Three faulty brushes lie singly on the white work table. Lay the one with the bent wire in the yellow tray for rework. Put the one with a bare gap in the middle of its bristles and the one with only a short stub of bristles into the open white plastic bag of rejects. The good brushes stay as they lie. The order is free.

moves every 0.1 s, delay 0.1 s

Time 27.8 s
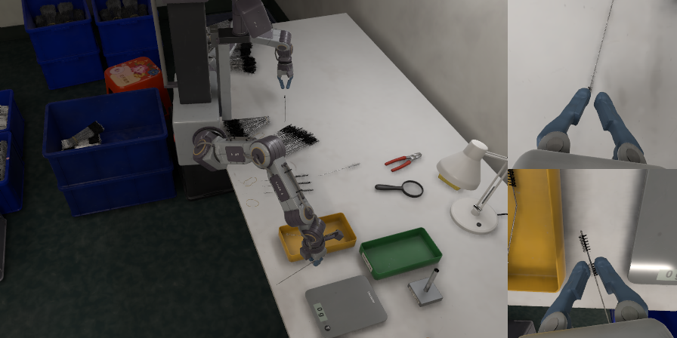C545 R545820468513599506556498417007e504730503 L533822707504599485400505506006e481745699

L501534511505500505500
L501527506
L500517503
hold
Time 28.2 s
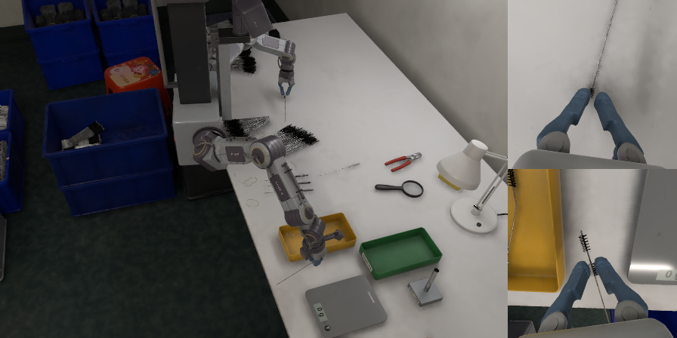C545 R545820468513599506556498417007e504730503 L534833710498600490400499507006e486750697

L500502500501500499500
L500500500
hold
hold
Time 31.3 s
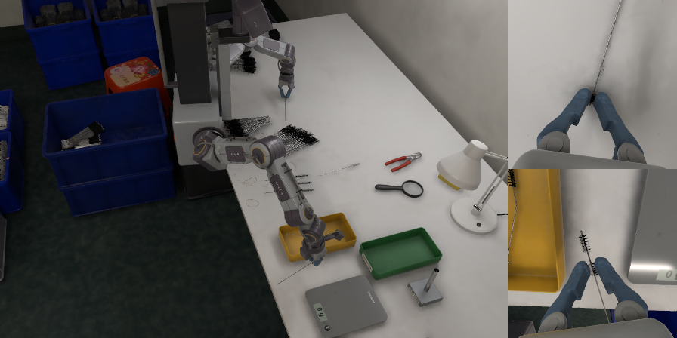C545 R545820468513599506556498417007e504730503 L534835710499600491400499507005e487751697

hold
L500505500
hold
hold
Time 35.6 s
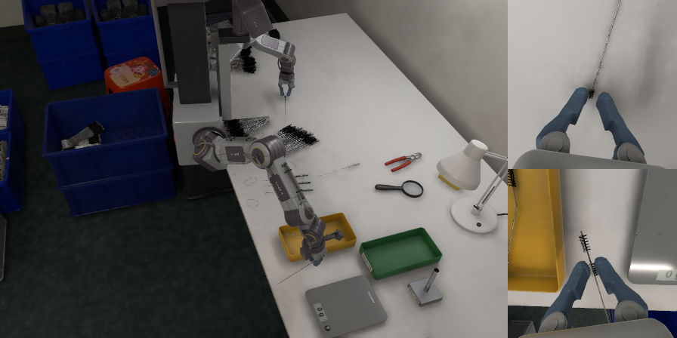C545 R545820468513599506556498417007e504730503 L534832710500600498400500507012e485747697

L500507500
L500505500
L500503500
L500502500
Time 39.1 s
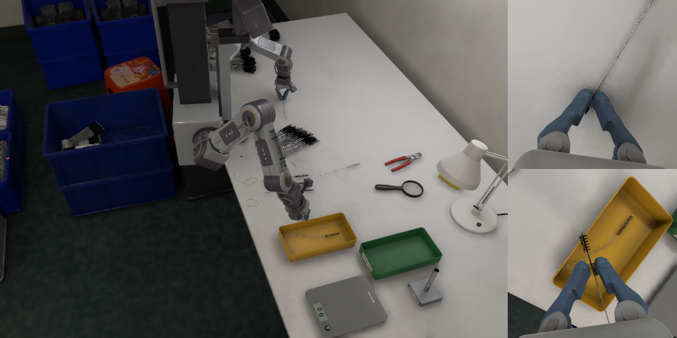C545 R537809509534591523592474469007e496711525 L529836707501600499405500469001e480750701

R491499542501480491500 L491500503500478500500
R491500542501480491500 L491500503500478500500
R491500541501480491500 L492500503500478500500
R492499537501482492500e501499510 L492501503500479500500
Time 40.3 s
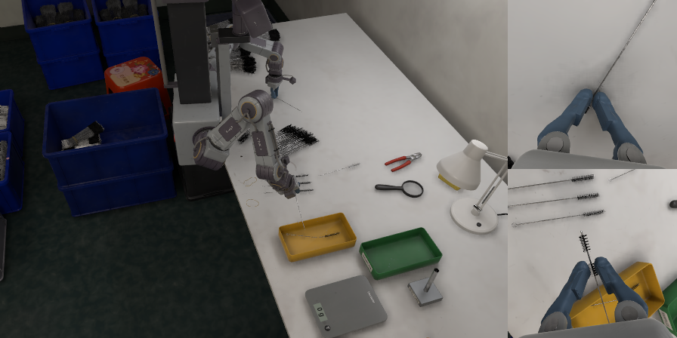C545 R532809534537584540590456508007e495710531 L520836712502600499457500410002e470753707

L492500503500478500500
L492500503500479500500
L492500504500480500500
L493500504500482500500
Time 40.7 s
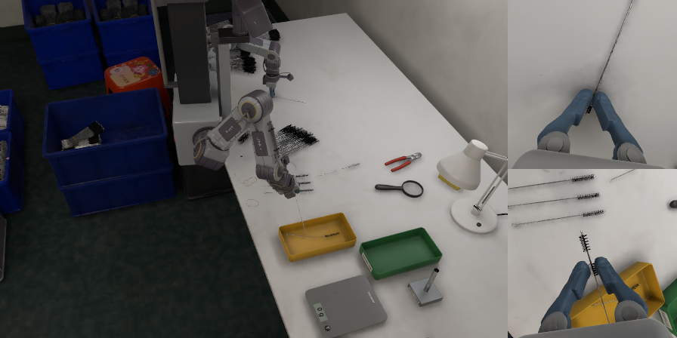C545 R532809534537584540590456508007e495710531 L517836713502600500482500402002e466754708

L494500503500485500500
L496500501
L498500500500496500500
hold
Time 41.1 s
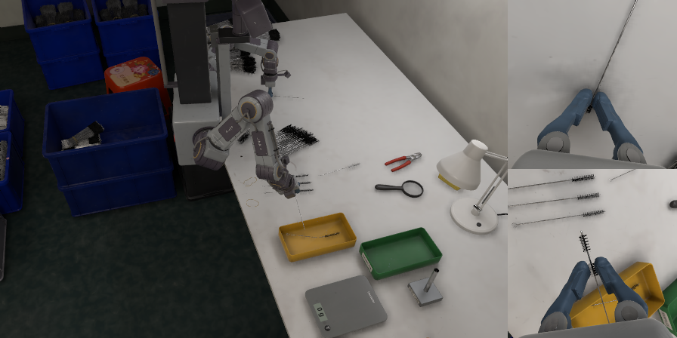C545 R532809534537584540590456508007e495710531 L515836714502600500499500400002e464755709

hold
hold
B497501502
B488505507
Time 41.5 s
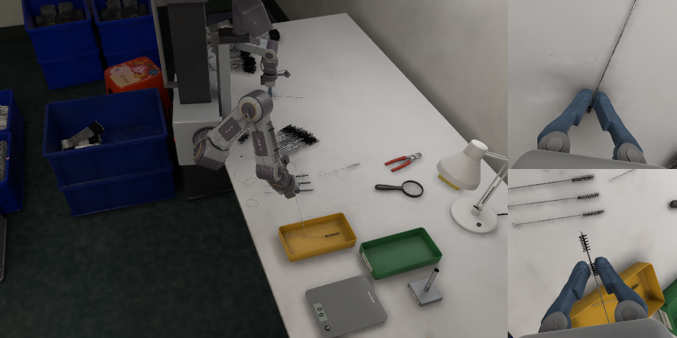C545 R532809534537584540590456508007e495710531 L515836714502600500499500400002e464755709

R499500500 B475509515
B462513522
B453517527
B447519531
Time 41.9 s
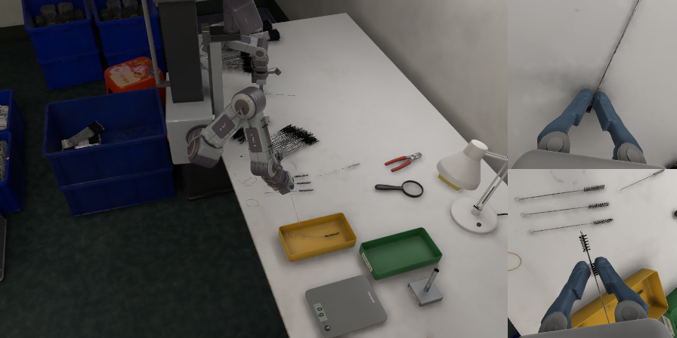C545 R522809542535584541589456513007e483710538 L496836720502600500504500400002e441755714

B444519533
B444519532
B448518530
B456516526
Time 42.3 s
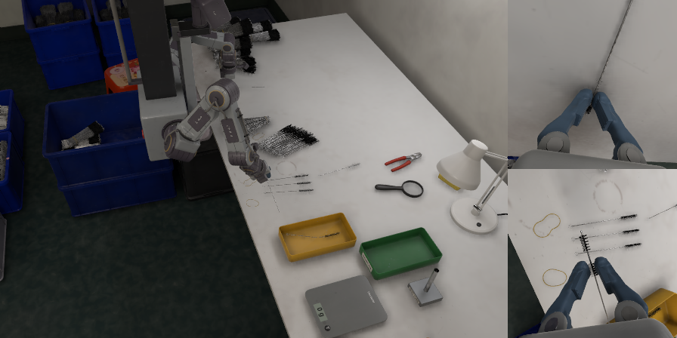C545 R500809556531584545587456521007e463710548 L457836731502600500514500401002e403755719

B466512520
B478508513
B491503506
hold
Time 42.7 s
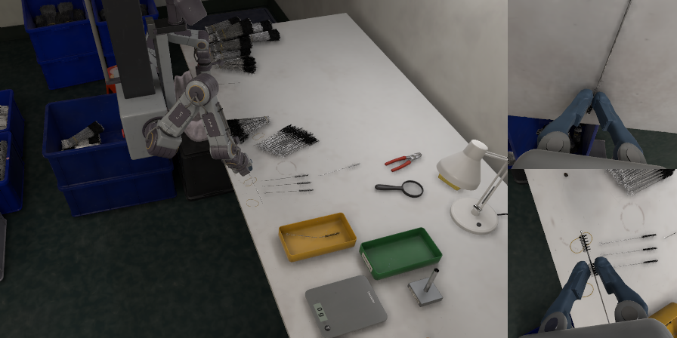C545 R488809562528584546586456526007e453710552 L435836735502600500520500402002e387755720

L504500500
hold
hold
hold
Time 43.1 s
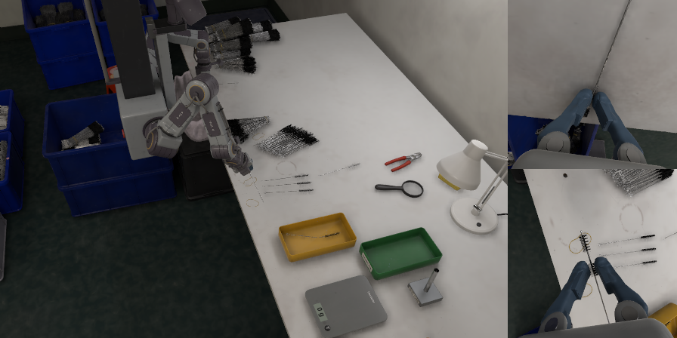C545 R489809562529584546586456526007e454710552 L436836735502600500520500402002e388755720

hold
L494500498
L486500497500499499500
L480501496500499498500
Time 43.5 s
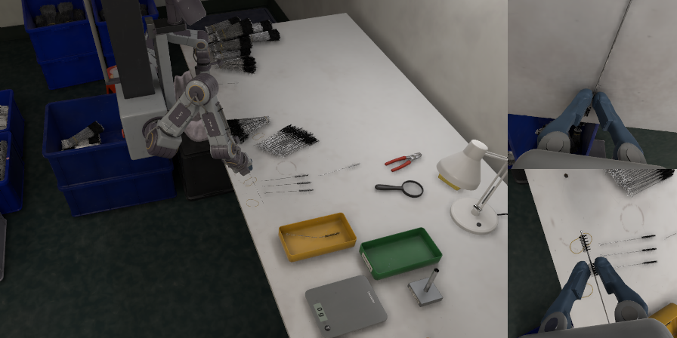C545 R489809562529584546586456526007e454710552 L435836734502600500520500402002e385756720

L478501495500499498500
L481500495
L485500496501499499500
L491500497
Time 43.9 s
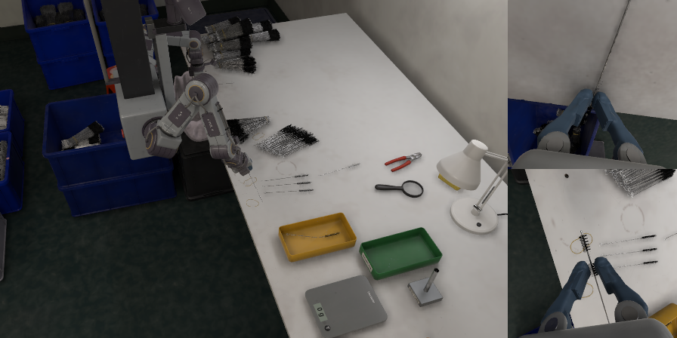C545 R489809562528584546586456526007e454710552 L428836733505600501521500402002e375762720

L495501498500500500520
L499499500
L499497500
L496496499
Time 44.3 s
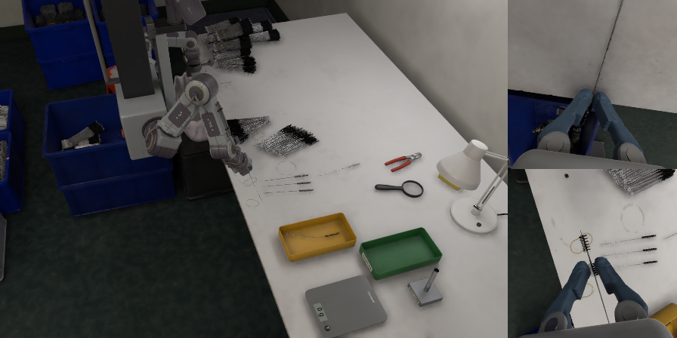C545 R489809562529584546586456526007e454710552 L426836732505600501521500402007e373763719

L492497498
L490498496
L489498496e487509497
L490498498e488506498
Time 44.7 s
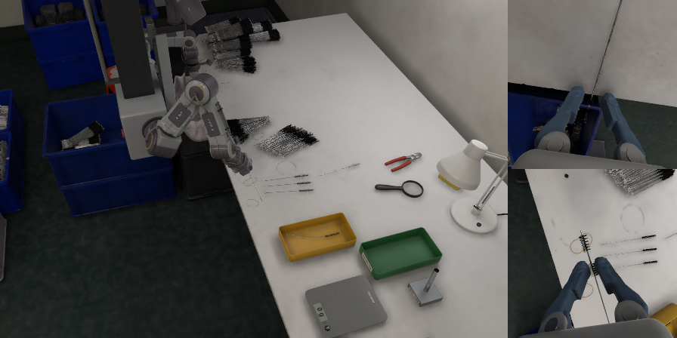C545 R489809562529584546586456526007e454710552 L423834732505600501521500402022e370766719

L493498500e493501499
Le497498500
L500499500500500500500
L501500500
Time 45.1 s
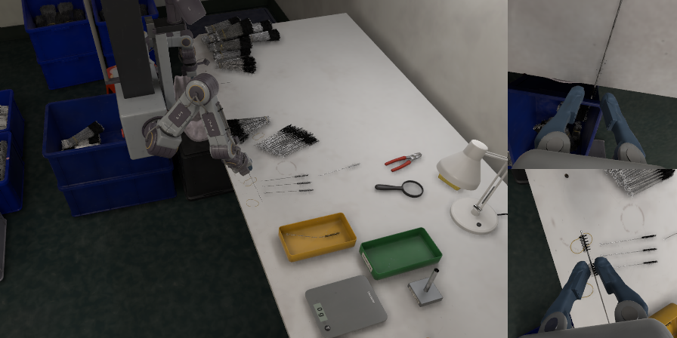C545 R489809562529584546586456526007e454710552 L421834732505600501521500402022e368766718

hold
hold
L500504500
L500508500
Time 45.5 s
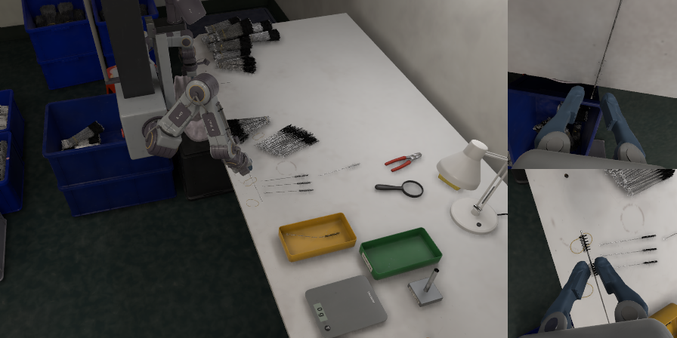C545 R489809562529584546586456526007e454710552 L421834731505600501521500402022e368766718

L499509500
L500508500
hold
hold
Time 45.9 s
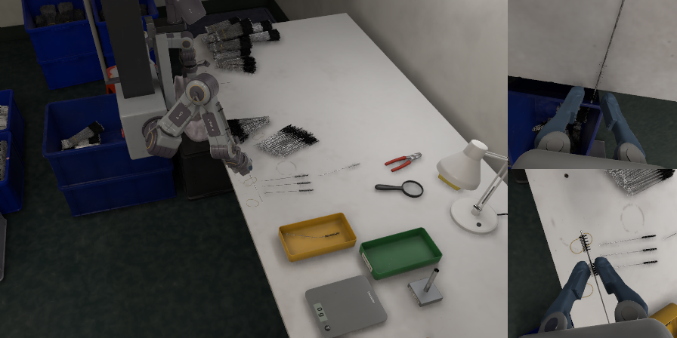C545 R489809562529584546586456526007e454710552 L421837731505600501521500402022e368766718

hold
hold
L500501500500500500486
hold
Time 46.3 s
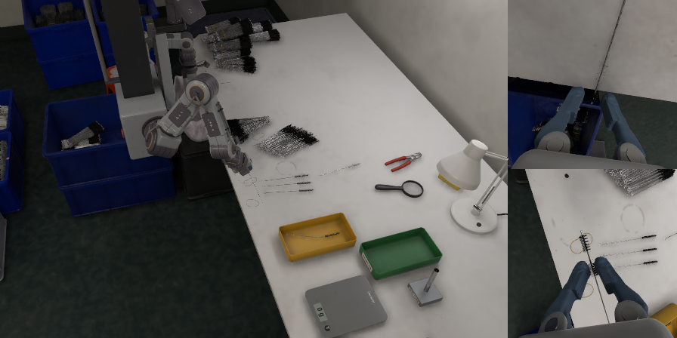C545 R489809562529584546586456526007e454710552 L421837731505600501521500402021e368766718

hold
hold
hold
L500499500500500500497
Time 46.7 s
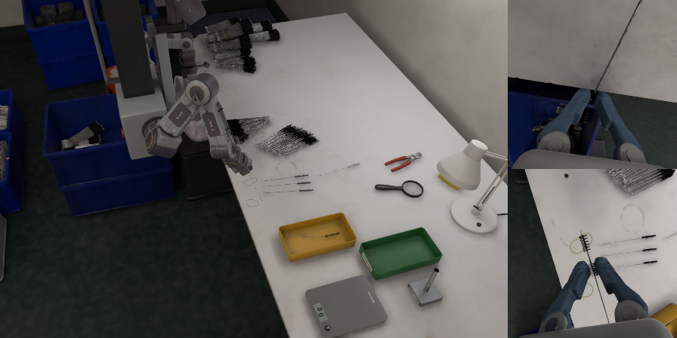C545 R489809562529584546586456526007e454710552 L421837731505600501521500402006e368766718

hold
L501500500500500499506
hold
L500500500500500500500
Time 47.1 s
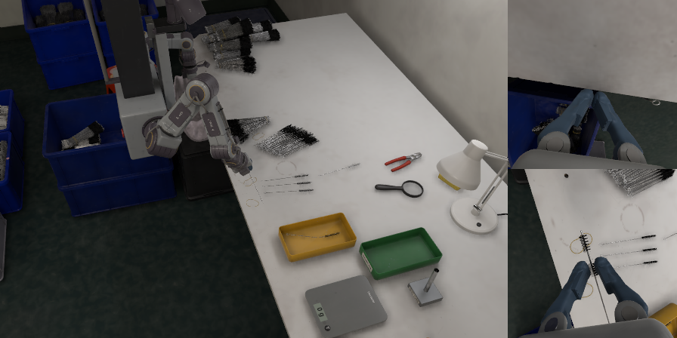C545 R489809562529584546586456526007e454710552 L421837731505600501521500402001e368766718

hold
hold
hold
hold
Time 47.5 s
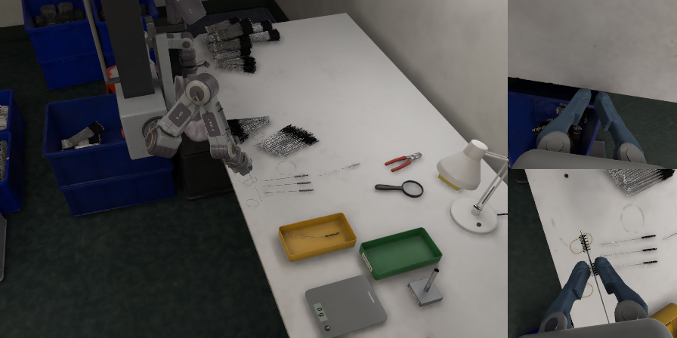C545 R489809562529584546586456526007e454710552 L421837731505600501521500402006e368766718

hold
hold
hold
hold
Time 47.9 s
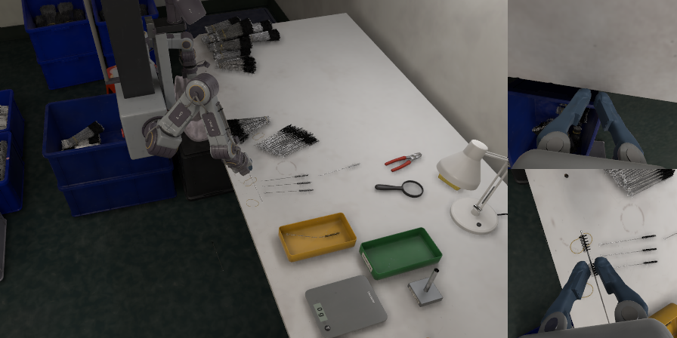C545 R489809562529584546586456526007e454710552 L421837731505600501521500402006e368766718

hold
hold
hold
hold
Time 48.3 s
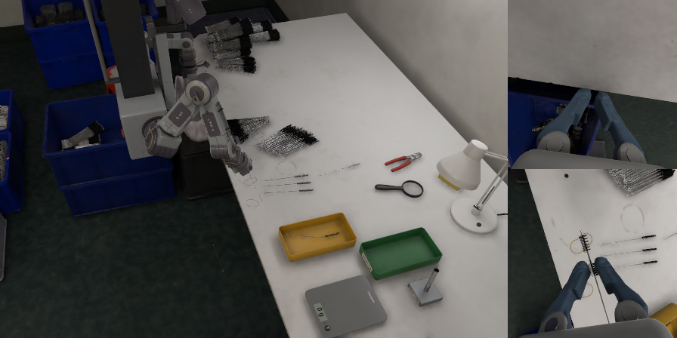C545 R489809562529584546586456526007e454710552 L421837731505600501521500402006e368766718

L500500500500500500522
L500498500
L500495500
L499492500
L499491499
L499490500
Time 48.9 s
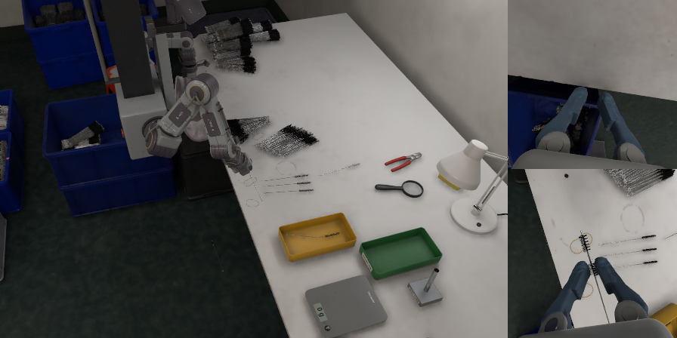C545 R489809562529584546586456526007e454710552 L421835731505600501521500402023e368766718

L500491500
L500491499
L499492499
L499492499
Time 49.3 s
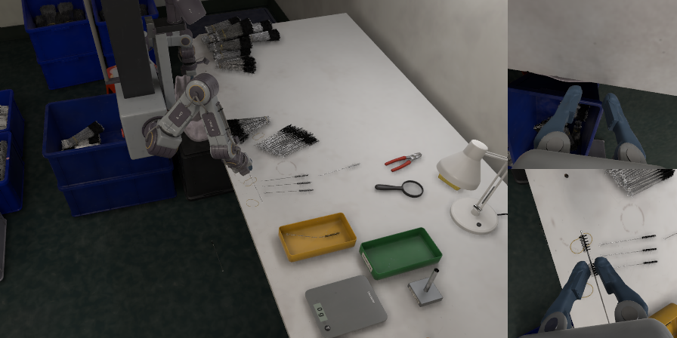C545 R489809562529584546586456526007e454710552 L421832731505600501521500402028e367765718

L500491499e498492499
Re501499500 L501489498500500498500e496488499
L502486497501501495500
L503479496501502490500
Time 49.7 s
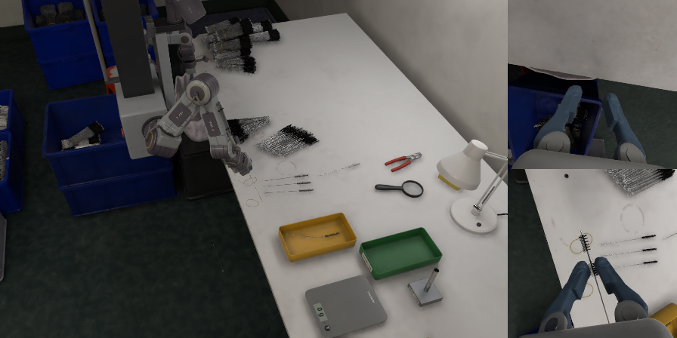C545 R489809562529584546586456526007e455709551 L421828731506600501521500402028e366761718

L505470494502503485500e471485488
L507465490502503481500e465481483
L509463486503504479500
L512464483503504479500
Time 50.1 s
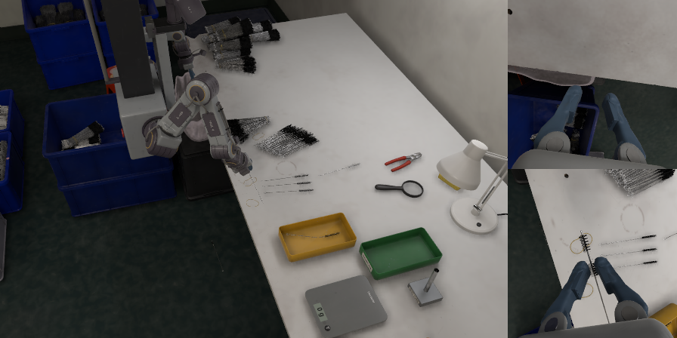C545 R489809562528584546586456526007e454710552 L422818728525597503518499402028e354755713

L514465481503504478500
L516466480502504478500
L516466478502505478500
L517467478502505478500
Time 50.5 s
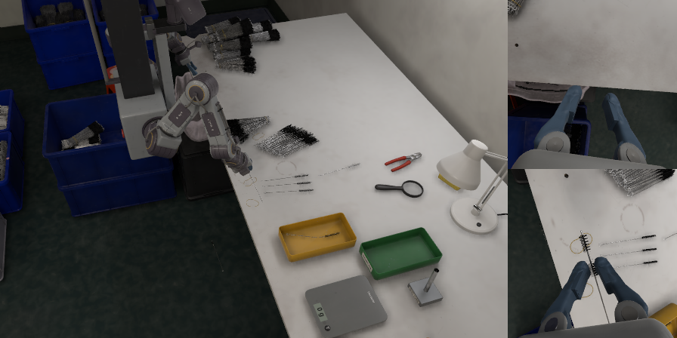C545 R489809562529584546586456526007e454710552 L427805721549587505512499401028e344754706

L517467478502504478500
L517466478502504477500
L516468479502504478500
L512474483502503483500
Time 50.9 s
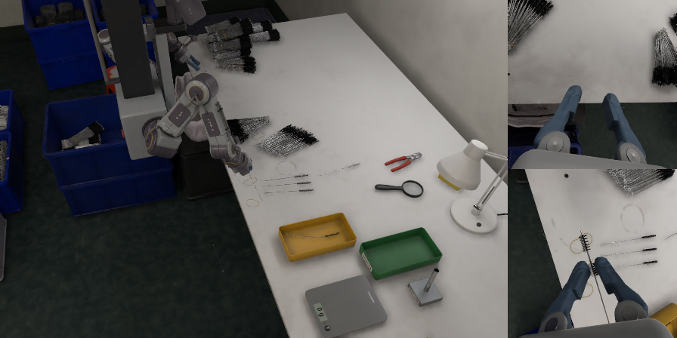C545 R489809562529584546586456526007e454710552 L433793713571571504507499400028e336758699

L508482488501502488500e493518494
L506487492500502491500e505542504
L506490494500502493500e515554511
Le516539511
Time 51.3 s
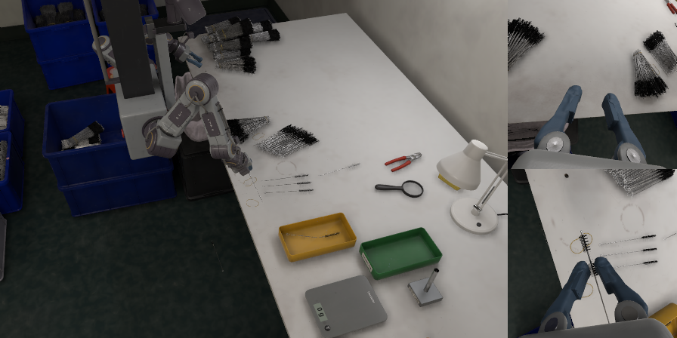C545 R489809562529584546586456526007e454709552 L436787709581559503504499400028e337770699

hold
hold
hold
hold
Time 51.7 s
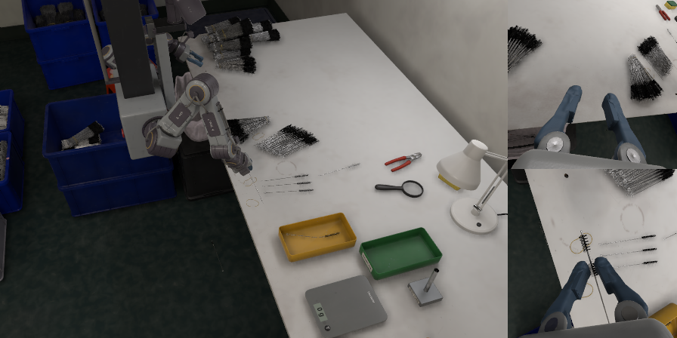C545 R489809562529584546586456526007e454710552 L436786708582557502503500400028e339775701

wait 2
B500501500
B500503500
B500504500
B499505500
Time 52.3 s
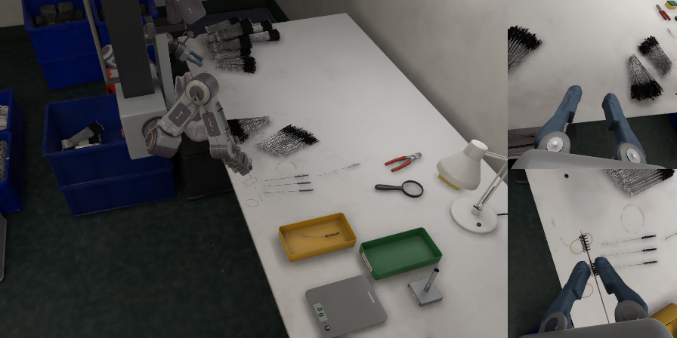C545 R489809563529584546586456526007e454710553 L436786709582557502503500400028e339775702

B499506500
B499507500
B499507500
B498508500
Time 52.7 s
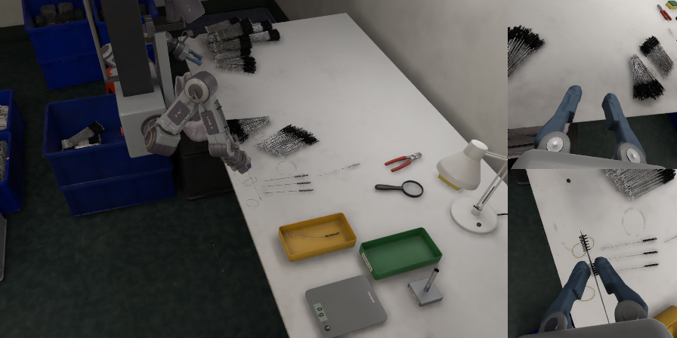C545 R488809565529584546586456526007e453710555 L435786712582558502503500400028e337775704

B498509500
B498510500
B498510500
B498510500
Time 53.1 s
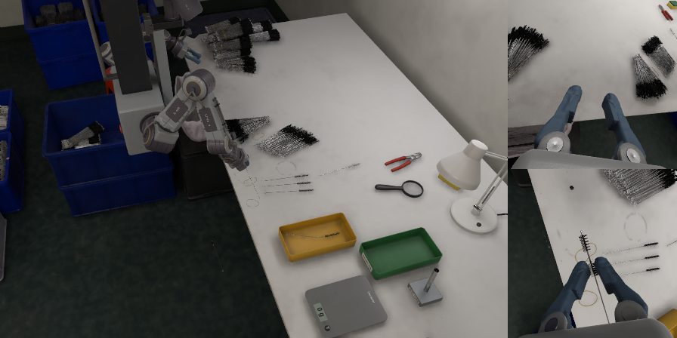C545 R485809569529584546586456526007e450710559 L433786715582558502503500400028e335775708

B499510500
B499510500
B498510500
B498510500
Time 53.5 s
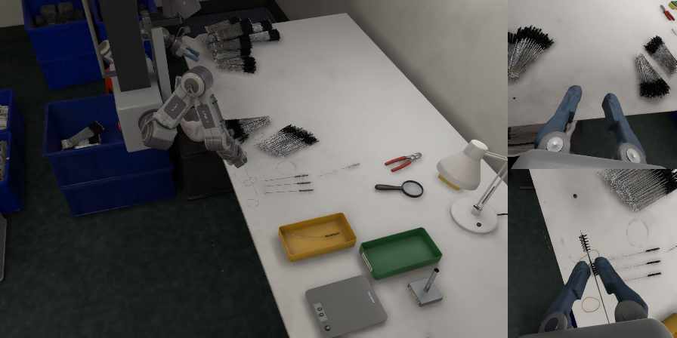C545 R484809573529584546586456526007e449710563 L431786719582557502503500400028e333775712

B498509500
B498508500
B499508500
B499507500
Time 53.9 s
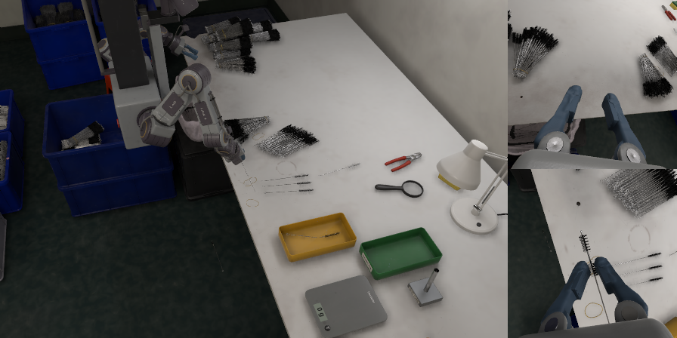C545 R482809577529584546586456526007e447710566 L429786723582557502503500400028e331775716

B499506500
B499505499
B499504499
hold
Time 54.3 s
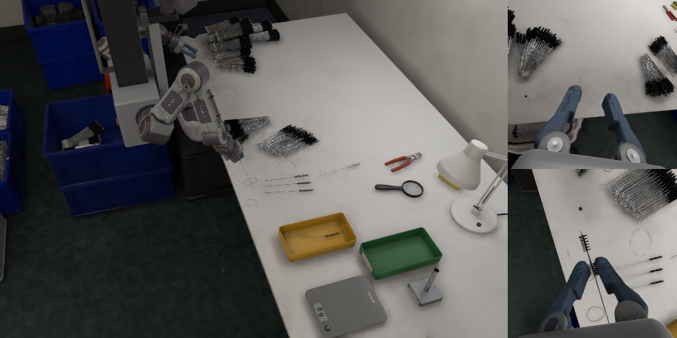C545 R480809579529584546586456526007e446710568 L428786725582558502503500400028e331775718

B500501501
hold
B500501500
B500502499
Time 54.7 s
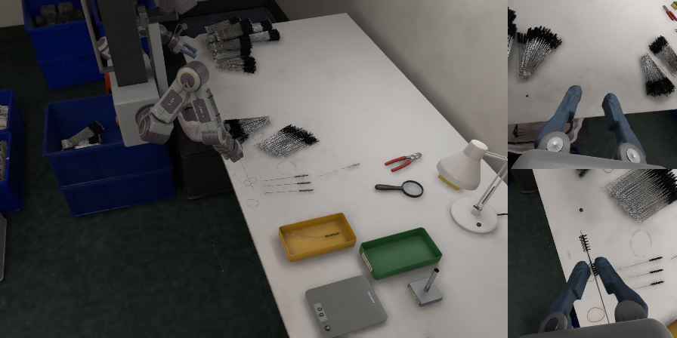C545 R480809579529584546586456526007e445710569 L428786726582557502503500400028e330775718

B499504500
B499505500
B499506500
B499507500
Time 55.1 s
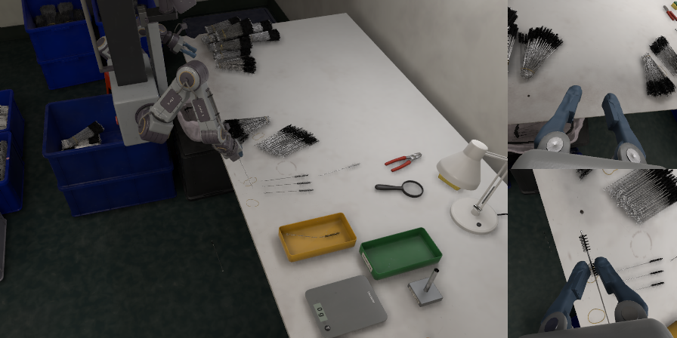C545 R479809581529584546586456526007e445710571 L427786727582558502503500400028e329775720

B499508500
B498508500
B498509500
B498510500
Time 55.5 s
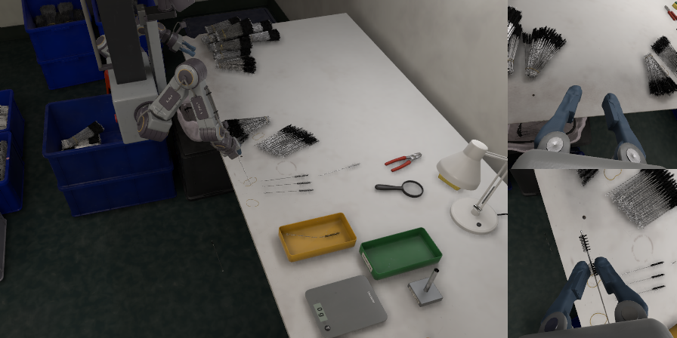C545 R478809584529584546586456526007e443710574 L426786730582557502503500400028e328775723

B499510500
B498510500
B498510500
B498510500
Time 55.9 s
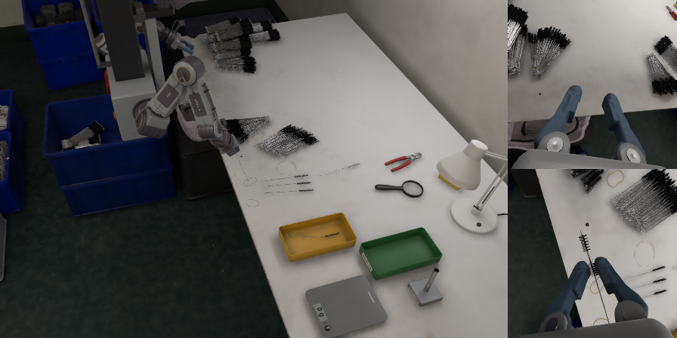C545 R476809588529584546586456526007e441710578 L424786734582557502503500400028e326775727

B499510500
B499509500
B498509500
B498508500
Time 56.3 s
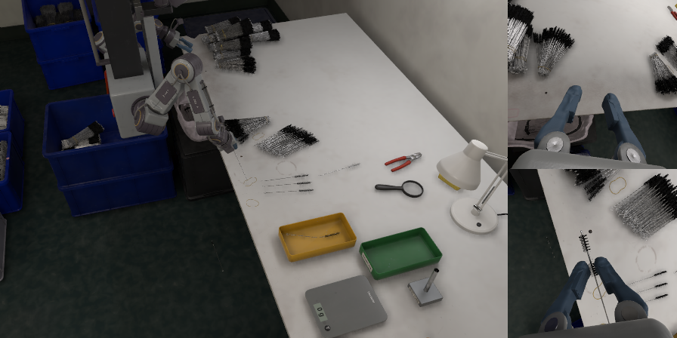C545 R474809592529584546586456526007e439710582 L422786738582557502503500400028e324775731

B499507500
B499506500
B499505500
B499504500
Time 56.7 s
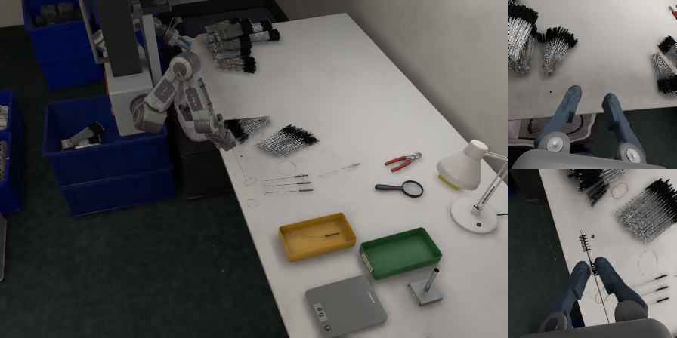C545 R473809595529584546586456526007e438710584 L420786741582557502503500400028e322775734

B499503500
B500502500
hold
B500501500
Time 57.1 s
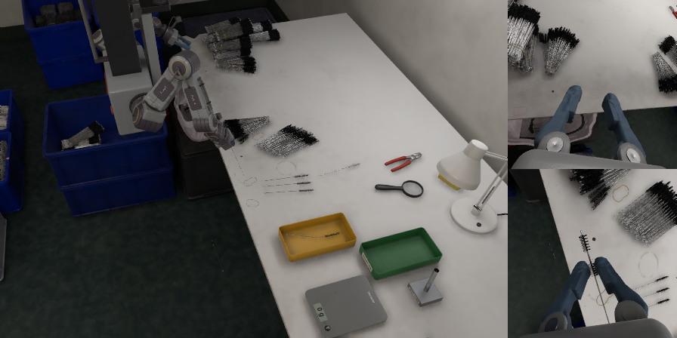C545 R472809596529584546586456526007e437710585 L420786742582558502503500400028e322775735

B499502500
B499503500
B499505500
B499506500
